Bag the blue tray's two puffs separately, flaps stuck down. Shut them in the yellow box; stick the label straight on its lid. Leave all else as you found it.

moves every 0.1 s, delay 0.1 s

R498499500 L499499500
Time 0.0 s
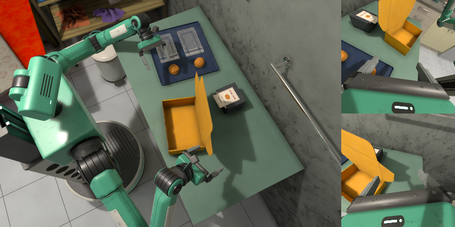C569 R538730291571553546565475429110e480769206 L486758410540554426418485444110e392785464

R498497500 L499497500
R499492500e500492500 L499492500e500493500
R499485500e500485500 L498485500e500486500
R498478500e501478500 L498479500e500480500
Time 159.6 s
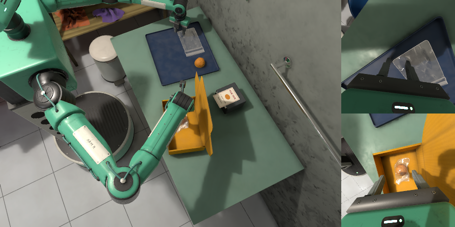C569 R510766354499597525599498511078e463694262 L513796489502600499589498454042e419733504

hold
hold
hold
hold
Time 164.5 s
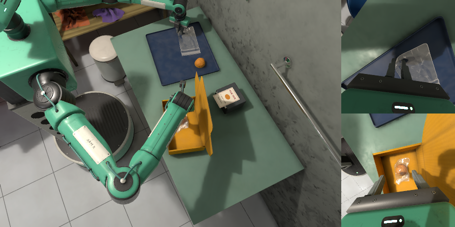C569 R510766354499597525599498511078e463694263 L513796489502600499589497454014e419733505

L497501501500500501493
L497501502501500501494
hold
L498501501500500500500
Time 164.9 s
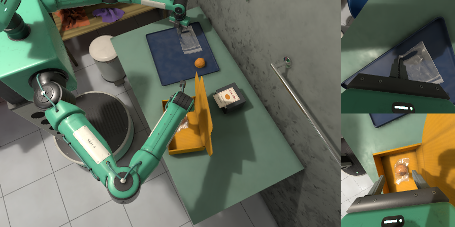C569 R510766354499597525599498511078e463694263 L513796489502600499589498454003e419733505

L498501500500500500495
hold
hold
hold
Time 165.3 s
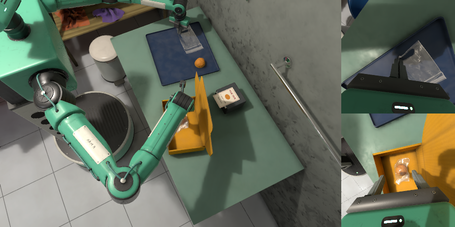C569 R510766354499597525599498511078e463694262 L512796489502600499589498454002e419733505

hold
hold
hold
L500492499
L502483499
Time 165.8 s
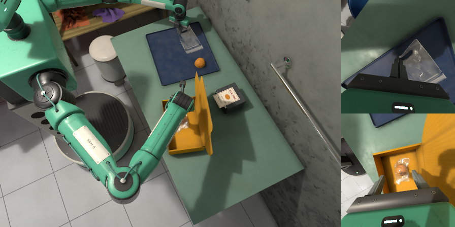C569 R510766354499597525599498511078e463694262 L512796489502600499589498454002e419733505

L503476498
L502477498
L501485498
hold
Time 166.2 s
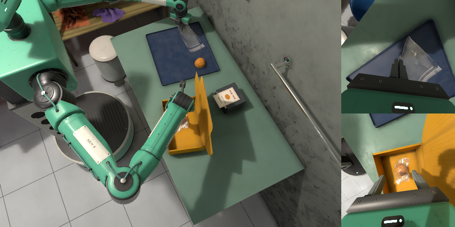C569 R510766354499597525599498511078e463694262 L514788489502600500589498454002e420730505

hold
hold
hold
L502486499501500496500
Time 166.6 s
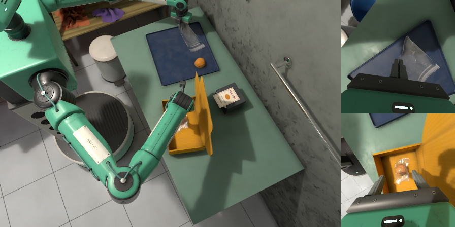C569 R510766354499597524599498511078e463694262 L514787488502600499589498454002e421729505

L505473497502499492500
L505461494503499487500
R497498501 L502458493503498484500
R492496505 L495462493503498483500
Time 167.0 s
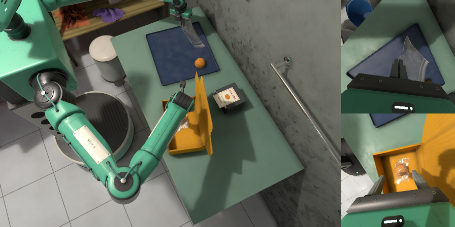C569 R510766354499597525599498511078e463694262 L516775486515599503588488455002e419727509

R487493510 L487472494502497484500e477500525
R480491516 L479480494501496484500
R476490519501500500500 L474483495501496483500
R475491522502500500500 L470484494501496483500
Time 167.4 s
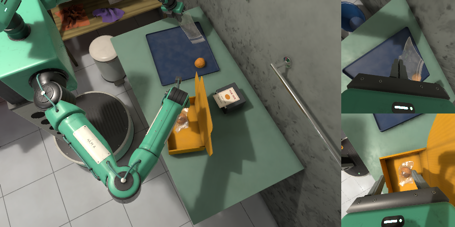C569 R504763359499597525599498511078e464694263 L510764484538592508585468459002e409727520

R476493524504500500500 L470483494501495483500
R476496525506500501500 L469485494500496485500
R478499526507500501500 L467487493498497487500
R478500527507500501500e509499510 L460489492495497492500
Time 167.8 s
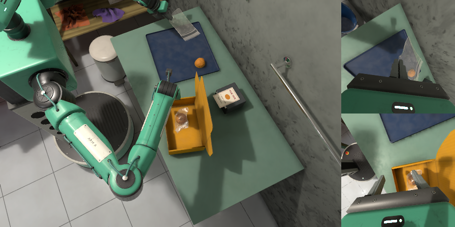C569 R495761369498595531599498510078e465694264 L498757481558580512578449463002e394731529

R478500528508499501497e509498509 L453491491492497496500
R478500528509499501500 L449493490489499500500
R478501528509500501494 L447495489487500503500
R478501528508500501500 L447499489486500505500
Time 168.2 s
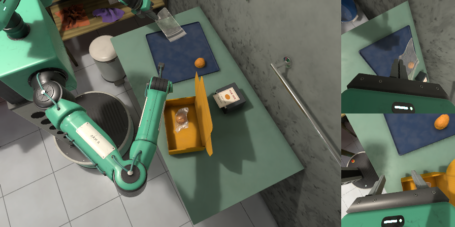C569 R486762380497591542599499511069e469694268 L478754477562578504576441473002e380733536

R479500528508500501490 L447502489486501506500
R479500528509500501500 L447507489486502507500
R478500528509500501486e511503513 L448513490486503507500
R478500528509500501500e512504515 L450518490486504507500
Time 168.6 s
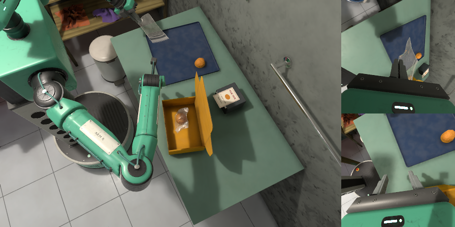C569 R477762392495585552599499511049e473696272 L456755473556582487580443483002e362733541

R479500528508499501483 L454522492488504506500
R478500527508499502500 L464525495491502505500
R479500527509500501482 L474528498494501503500
R479500527509500501500e512509519 L482530501497501502500
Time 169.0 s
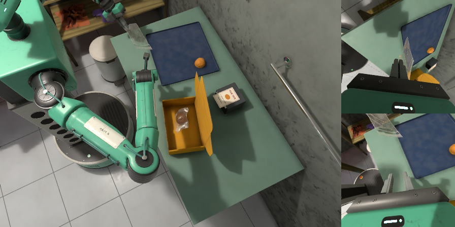C569 R468762404493578562599500511018e478698279 L439765470549583472584447489002e343732544

R479500527508500501490e513510519 L487531504
R482500523507500501500e510513519 L489531505
R486501517506500501500e506514513 L489530504
R491499509e504506506 L490526504
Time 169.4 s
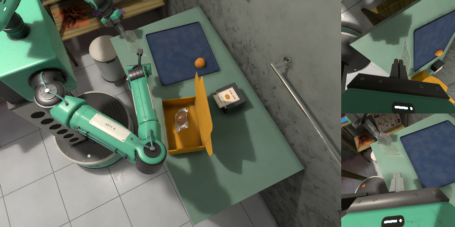C569 R460763414492571570599500511000e482703286 L434778471547583470584448489002e334732543

R496499502 L490525504
L491521504
L493515503
L496508501
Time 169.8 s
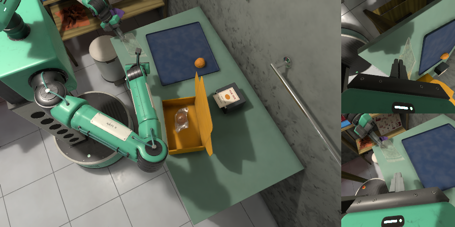C569 R459762416492569571599500511000e483704288 L430789473548583470584447489002e328732542

hold
hold
hold
hold
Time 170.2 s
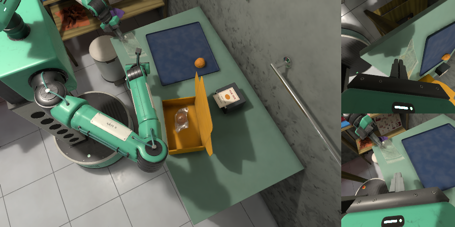C569 R459763416492569571599500511000e483704288 L430789473547583470584448489002e327732542

hold
R499500499 L500499499
R499500498
hold
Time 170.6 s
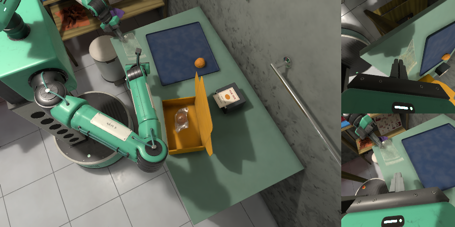C569 R459763416492569571599500511000e483705288 L430789473548583470584448489002e328733542

hold
hold
hold
hold
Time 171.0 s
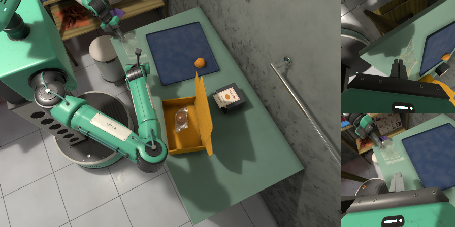C569 R459763416492569571599500511000e483705288 L430789473548583470584448489002e328733542

hold
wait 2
L499505498
L498509497500500500523
L498507498
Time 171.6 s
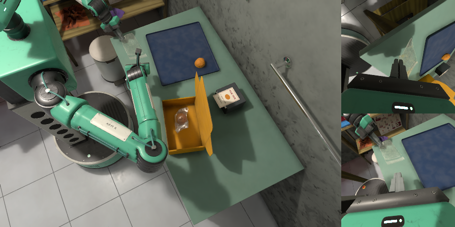C569 R459763416492569571599500511000e483705288 L430790473548583470584448489002e328733542

L499502499
hold
hold
hold
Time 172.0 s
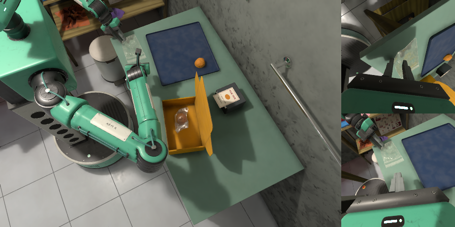C569 R459763416492569571599500511000e483705288 L429792473547583470585448489025e328734542

L499498500
L500492500
R499500500 L500484499499499500500
R499502503 L502480497497498502500
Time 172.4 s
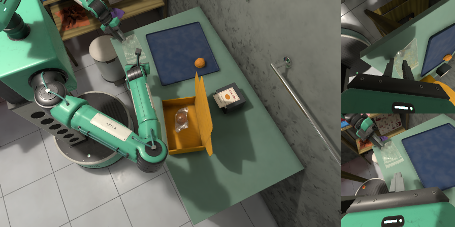C569 R459763416492569571599500511000e483705288 L429791473547583470585448489025e328733542

R497505507501500500500 L504481495495497504500
R496507510 L508487493493496506500
R496509512501500500500 L510494491491494508503
R496510513501500500500 L511498489489493509500
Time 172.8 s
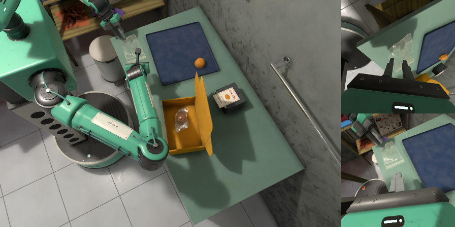C569 R458765418492569572599500511000e484707291 L431784471544583467587452496025e331733543

R495510513 L512499488489493510512
R495509513501500500500 L512499488489493511500
R495510513502500500500 L512499488489492511520
R495510513 L512499488489492511500
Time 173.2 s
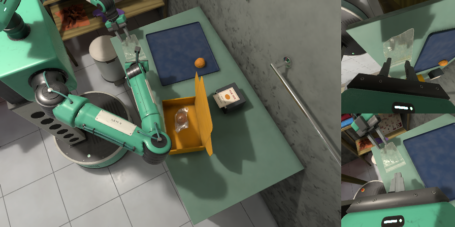C569 R457769424491568573599500511000e487713297 L437784466536583458593466512039e339738541

R495510513e504511516 L512500487489493512525
R496509514501500500500e504510516 L512500488489493512500
R495510513e502513515 L512499489490493512520
R495510513501500500500e501515514 L510499490492493510500
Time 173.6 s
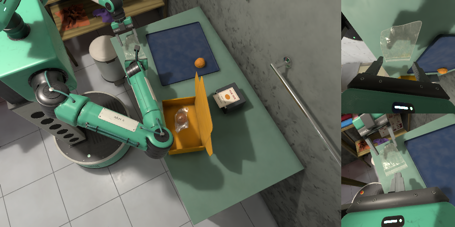C569 R455774430491567574599500512000e488718303 L442784462526581448595486527084e348744539

R495510513502500500500e501513514 L508499492494495508500
R495509513 L504499495
R495509513 L501499498499499501500
R495509513501501500500
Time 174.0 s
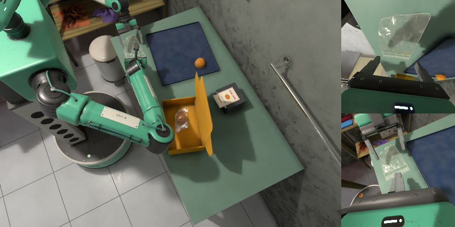C569 R453778436491565575599501512000e488724309 L446784458521579442594500534100e354746537

R495510513
R497508511501500500500
R497506508
R498503504501500499500
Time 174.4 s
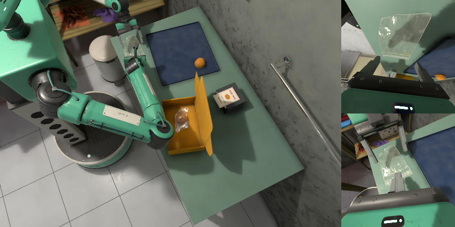C569 R452782441491565576599501511000e488730314 L446784458521579442594500534100e353746537

hold
hold
hold
R499500496502493501500 L500502496
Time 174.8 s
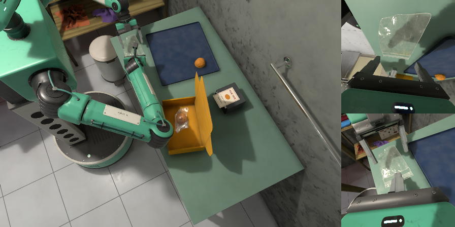C569 R451783443492564576599500511000e488731315 L446784458521579442594500534100e353746537

R499501493503486501500e511466500 L501505492501499501505
R500501492504483501500e515452506 L502508488502499501500
R501501492505485501500e515445517 L503509486503499501504
R502500495503491501500e511458514 L502510485503499501500
